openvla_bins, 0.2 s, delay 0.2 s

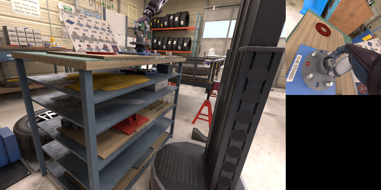R -13 -385 851, -5 95 31, -85 12 -50, 40, tips 13 13 104, 20 65 105, 5 65 105, -9 34 55, -18 33 49. Base. Camera 891, 5 -95 -30

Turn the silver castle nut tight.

128 128 128 128 112 123 124 128 128 128 128 128 128 128 128 128 128 128 128 128 128 129 128 128 128
